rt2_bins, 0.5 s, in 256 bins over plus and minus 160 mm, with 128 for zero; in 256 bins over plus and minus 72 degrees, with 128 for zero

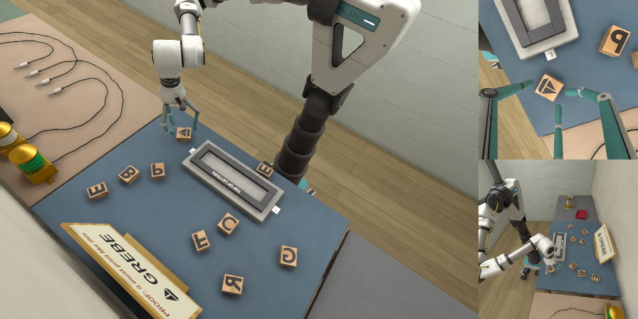R 395 -337 52, 0 0 -100, 72 -70 0, 60, tips 0 -65 199, 19 11 199, -19 11 199. Base. Camera 760 207 779, -48 -32 -81, -68 73 11

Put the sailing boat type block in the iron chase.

0 128 127 108 128 128 128 167 128 128 128 128 128 128 128 128 128 128 128 128
